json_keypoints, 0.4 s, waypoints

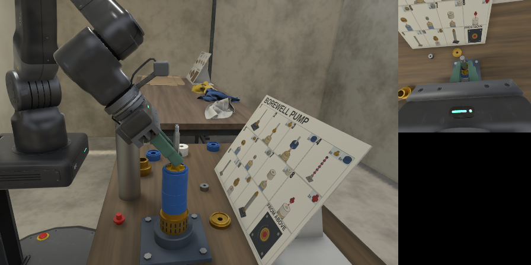R 450 -393 920, 64 0 -76, 1 -100 0, 14. Base. Camera 406 -839 1129, 18 92 -33, 98 -17 6
{"arm": {"points": [372.6, -393.9, 1011.8, 449.8, -376.3, 920.1, 450.0, -410.6, 920.1]}, "base": [0.0, 0.0, 0.000]}

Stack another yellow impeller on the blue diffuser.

{"arm": {"points": [373.0, -393.7, 1009.4, 449.9, -365.4, 917.5, 450.3, -420.7, 917.4]}}
